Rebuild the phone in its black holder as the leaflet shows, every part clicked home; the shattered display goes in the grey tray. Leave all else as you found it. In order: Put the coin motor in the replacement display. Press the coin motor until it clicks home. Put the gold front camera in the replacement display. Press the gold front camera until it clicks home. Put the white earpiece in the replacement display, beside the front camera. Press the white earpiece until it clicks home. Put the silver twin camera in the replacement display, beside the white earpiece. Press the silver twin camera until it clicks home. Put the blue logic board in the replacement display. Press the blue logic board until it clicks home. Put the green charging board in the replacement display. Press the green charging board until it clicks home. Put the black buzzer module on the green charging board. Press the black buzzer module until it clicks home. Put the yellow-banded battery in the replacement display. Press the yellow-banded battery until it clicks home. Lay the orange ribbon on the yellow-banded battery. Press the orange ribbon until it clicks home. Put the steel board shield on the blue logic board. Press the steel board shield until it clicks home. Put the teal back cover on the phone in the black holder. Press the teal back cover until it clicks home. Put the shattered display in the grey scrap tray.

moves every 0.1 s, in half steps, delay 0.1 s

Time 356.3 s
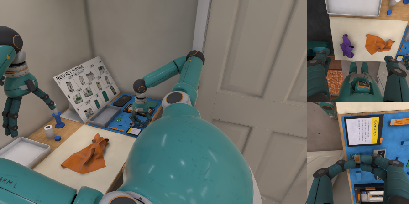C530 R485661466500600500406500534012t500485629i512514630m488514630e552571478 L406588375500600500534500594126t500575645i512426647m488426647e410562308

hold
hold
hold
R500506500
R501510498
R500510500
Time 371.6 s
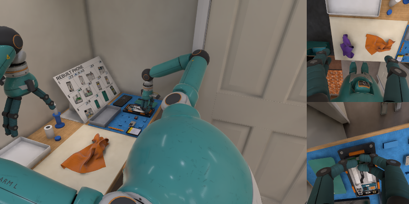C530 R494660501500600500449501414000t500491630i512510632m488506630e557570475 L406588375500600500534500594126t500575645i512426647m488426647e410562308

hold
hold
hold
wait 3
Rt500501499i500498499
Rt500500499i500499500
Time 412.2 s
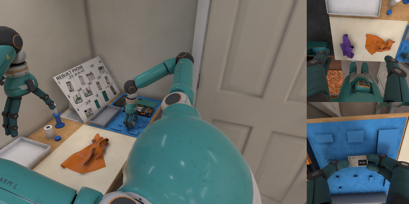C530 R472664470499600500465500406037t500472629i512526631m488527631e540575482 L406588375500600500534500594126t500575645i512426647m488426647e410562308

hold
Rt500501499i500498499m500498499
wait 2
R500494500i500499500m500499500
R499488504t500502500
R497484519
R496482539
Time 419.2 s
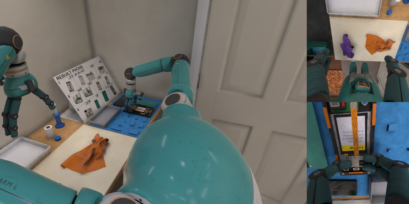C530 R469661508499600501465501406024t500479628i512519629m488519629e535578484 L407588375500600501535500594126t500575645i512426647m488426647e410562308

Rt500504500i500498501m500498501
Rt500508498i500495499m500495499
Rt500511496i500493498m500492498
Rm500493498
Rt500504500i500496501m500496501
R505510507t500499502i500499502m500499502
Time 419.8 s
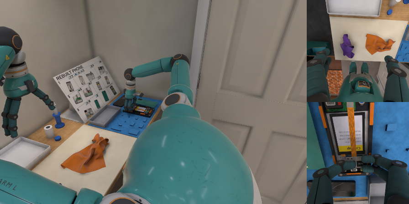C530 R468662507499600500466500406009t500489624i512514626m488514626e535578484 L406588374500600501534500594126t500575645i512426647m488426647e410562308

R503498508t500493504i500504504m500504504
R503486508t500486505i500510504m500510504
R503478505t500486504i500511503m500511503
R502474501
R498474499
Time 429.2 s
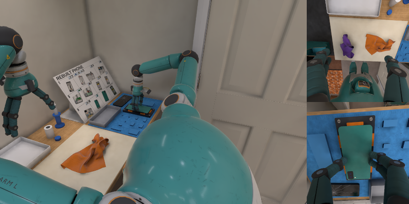C530 R480656506500600500465500406051t500466646i512534646m488534646e545572480 L406588375500600500534500594126t500575645i512426647m488426647e410562308

R500502500
hold
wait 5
R502500501500498500500
hold
hold
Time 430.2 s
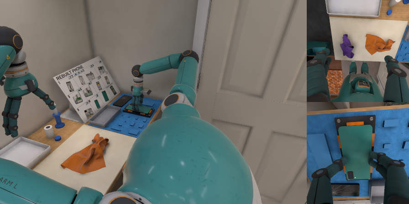C530 R480656506500600500466500406051t500466646i512534646m488534646e546572480 L406588375500600500534500594126t500575645i512426647m488426647e410562308

R500500500
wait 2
Rt500505499i500496500
Rt500501499i500498500m500498500
Rt500498500i500501500m500501500
Rt500497500i500502500m500502500
Rt500496500
Rt500498500i500502500m500502500
R500498500i500502500m500502500
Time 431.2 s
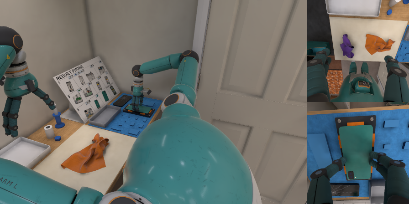C530 R480656506500600501466500406055t500463645i512535646m488535646e546572480 L406588375500600500534500594126t500575645i512426647m488426647e410562308

R500492500
R500490500
R500494500m500500501
Ri500499500m500499500
Rm500499500
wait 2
Rt500508500i500492500m500492500
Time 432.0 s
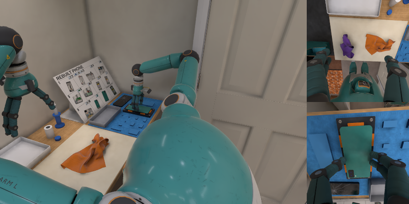C530 R480655506500600500466500406056t500463645i512536646m488536647e546572480 L406588375500600500534500594126t500575645i512426647m488426647e410562308

Rt500504500i500497500m500497500
R500500503t500520495i500485497m500485497
Rt500505500i500495500m500495500
R500502503t500504501i500496501m500496501
R500502503498500499500t500501501i500499501m500498501
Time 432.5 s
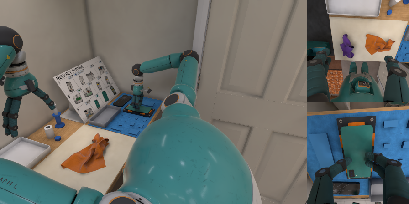C530 R480655506500600500466500406034t500475645i512526646m488526646e546572480 L406588375500600500534500594126t500575645i512426647m488426647e410562308

R502500504t500521492i500484495m500484495
Rt500500501i500498500m500498500
Rt500495502
R500500500499500502500
R500506500
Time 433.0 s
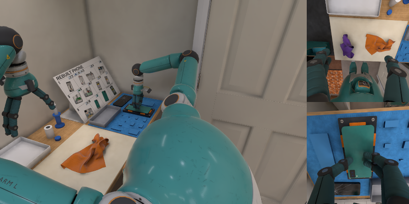C530 R480655507500600500466499406029t500477645i512523646m488523646e546572480 L406588375500600500534500594126t500575645i512426647m488426647e410562308

R502512501
hold
R500506503
R502512501
R502520501
R503526500
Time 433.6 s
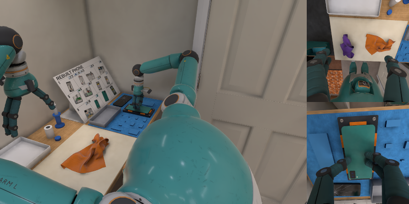C530 R480656507499600500466499406031t500476645i512524646m488524646e545572480 L406588375500600500534500594126t500575645i512426647m488426647e410562308

R503530500
Rt500498501
hold
hold
R500514500t500492501i500506501m500505501
R499498502t500482501i500516501m500515501
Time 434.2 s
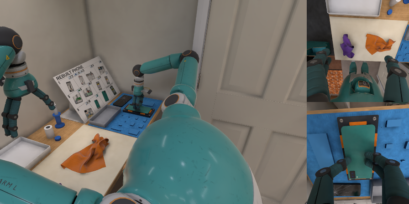C530 R480656507499600500466500406031t500476645i512524646m488524646e545572480 L406588374500600501534500594126t500575645i512426647m488426647e410562308

R499488502t500480501i500519501m500518501
R499480502500504500500t500483500i500514500m500516500
R493482508500514500500t500498500i500503500m500504500
R484492518500526500500t500504500i500498500m500498500
R467500532500546500500m500496500
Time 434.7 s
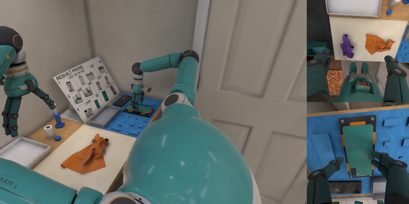C530 R479653509500600499459499409066t500457646i512540647m488540647e544572481 L406587375500600500534500594126t500575645i512426647m488426647e410562308

R456504544501566498500
R447506552501582498500
R442508558501590498500e430532516
R439508561503594500500e419530514
R439508561503592500500
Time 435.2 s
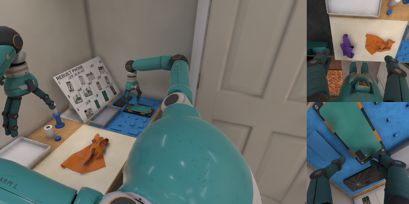C530 R466654522500600500410500455059t500461646i512538647m488537647e527581485 L406587375500600500534500594126t500575645i512426647m488426647e410562308

R446510556500586500500
R450508552502580501500
R460508542503566500500
R468508533503552500500
R479508524502534501500
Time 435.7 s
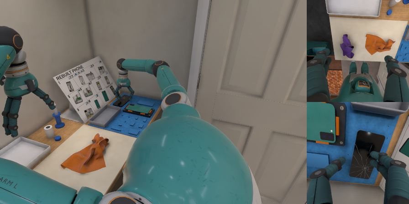C530 R453656535501600500403501525059t500461646i512538647m488537647e506590485 L406588375500600500534500594126t500575645i512426647m488426647e410562308

R488506514500518500500
R498504506500508500500
R499502502
hold
R500500500
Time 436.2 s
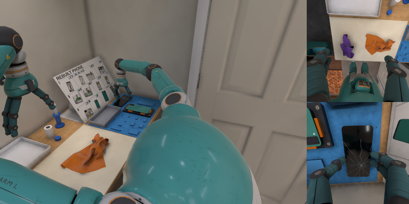C530 R450657537500600501407500538059t500461646i512538647m488537647e502591484 L406588375500600500535500594126t500575645i512426647m488426647e410562308

hold
hold
R500506500501504498500
R497510500501508498500
R496512499
R498510499
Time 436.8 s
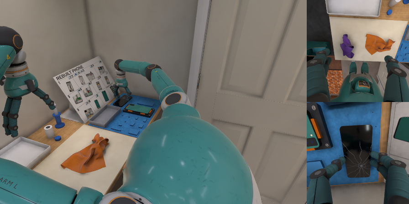C530 R450659537501600501409500541059t500461646i512538647m488537647e502592484 L406588375500600500534500594126t500575645i512426647m488426647e410562308

R500506500
hold
R500502500
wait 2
Rt500504500i500495500m500496500
Rt500505500m500495500
Rt500505500i500495500
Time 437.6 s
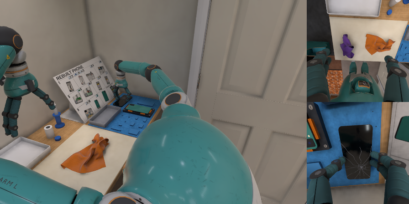C530 R450660537501600501409500541057t500463646i512537647m488537647e502592484 L406588375500600500534500594126t500575645i512426647m488426647e410562308

Rt500505500i500494500m500494500
Rt500506500
Rt500501500i500494500m500499500
Rt500503499i500498499m500498499
Rt500506499i500495499m500495499
Rt500510497i500492498m500492498
Rt500511498
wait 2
R500486500
R500470497
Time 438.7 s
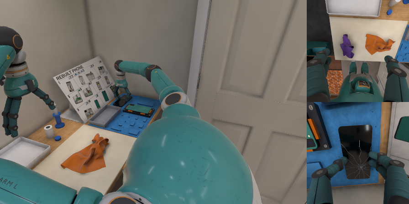C530 R450659537501600501409500541051t500466646i512534647m488534647e502592484 L406588375500600500534500594126t500575645i512426647m488426647e410562308

R493456483
R485452463500498500500
R474456435e529462504
R464464410500496500500e530464502
R457474394500496500500e520474499
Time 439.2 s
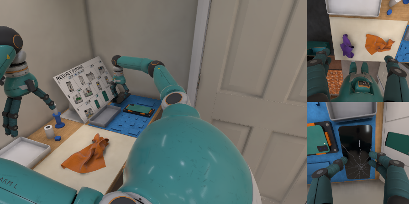C530 R446649527501600501408500540051t500466646i512534647m488534647e508584484 L406588375500600500534500594126t500575645i512426647m488426647e410562308

R455482387500496500500e507480498
R455492387498496499500
R457498394497496500500
R464510410499496502500
R470516428499496502500
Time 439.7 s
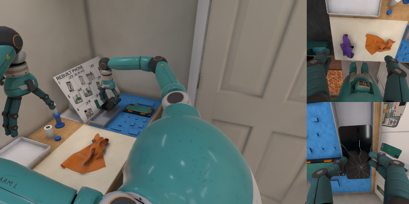C530 R434646498501600501407500536051t500466646i512534647m488534647e507581484 L406588375500600500534500594126t500575645i512426647m488426647e410562308

R480524453
R488526471
R495518488
hold
hold
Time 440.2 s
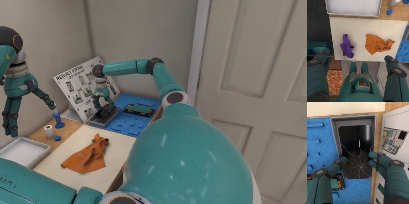C530 R430651488500600501406500535051t500466646i512534647m488534647e504583483 L406588375500600500535500594126t500575645i512426647m488426647e410562308

hold
hold
R503506500
R507512498
R506518500
R502520501
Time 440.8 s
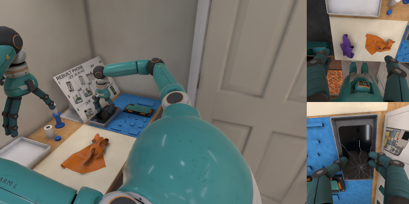C530 R431653488500600501406500535051t500466646i512534647m488534647e505584484 L406588375500600500534500594126t500575645i512426647m488426647e410562308

R500518500
R500514500
R500510500
R500506500
hold
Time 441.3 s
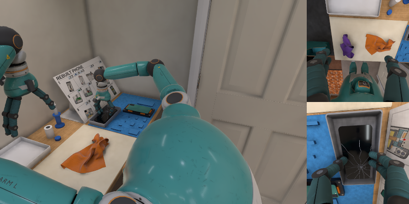C530 R431657488500600501406500535051t500466646i512534647m488534647e505585484 L406588375500600500534500594126t500575645i512426647m488426647e410562308

hold
hold
Rt500509498i500493499m500493499
Rt500504499i500496499m500496499
Rt500499500i500501500m500501500
R500500500t500497500i500502500m500502500
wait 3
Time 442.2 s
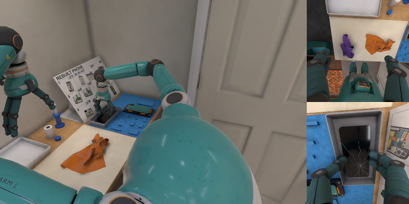C530 R431657488500600501406500535054t500464646i512535647m488535647e505585484 L406588375500600500534500594126t500575645i512426647m488426647e410562308

hold
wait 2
R500492500e496490499
R500482500
R500468500
R500460500
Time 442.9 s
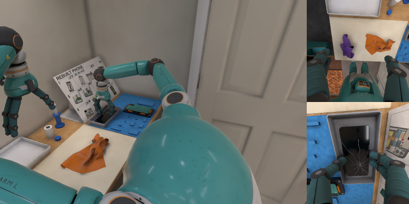C530 R431654488500600501406500535055t500463646i512536647m488536647e505583483 L406588375500600500534500594126t500575645i512426647m488426647e410562308

R500454500
R500456500
R500472500
hold
hold
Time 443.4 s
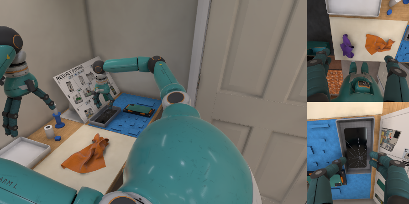C530 R431645488500600501406500535055t500463646i512536647m488536647e506581483 L406588375500600500534500594126t500575645i512426647m488426647e410562308

hold
R511492496t500492500i500508500m500508500
R528482492t500484500i500517500m500517500
R547468488t500479500i500521500m500521500
R561456484
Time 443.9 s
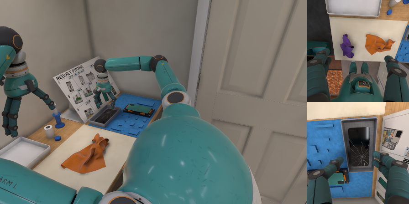C530 R436641487500600501406500535083t500450646i512549647m488549647e512579484 L406588375500600500534500594126t500575645i512426647m488426647e410562308

R572448481
R577446479
R575446481
R571450482
R561458484
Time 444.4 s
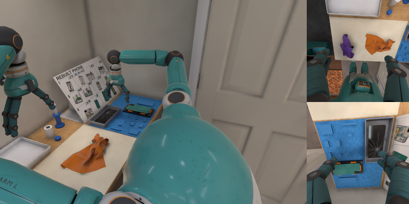C530 R456627482499600501406499535099t500441646i512557647m488557647e531573483 L406588375500600500534500594126t500575645i512426647m488426647e410562308

R549468487500500497500
R532478491
R518486495
R508494499
hold
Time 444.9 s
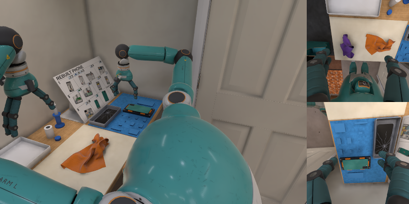C530 R464621480500600501406500535099t500441646i512557647m488557647e538572482 L406588375500600500534500594126t500575645i512426647m488426647e410562308

R500500500
hold
hold
hold
hold
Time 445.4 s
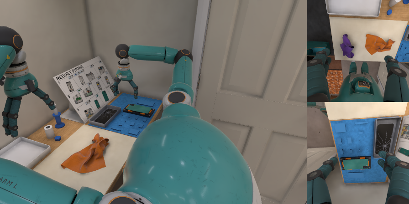C530 R464621480501600501406500535099t500441646i512557647m488557647e538572482 L406588375500600500534500594126t500575645i512426647m488426647e410562308

hold
hold
hold
hold
hold
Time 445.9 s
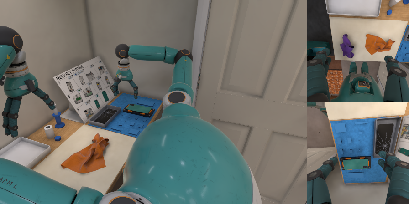C530 R464621480501600501406500535099t500441646i512557647m488557647e538572482 L406588375500600500534500594126t500575645i512426647m488426647e410562308

done
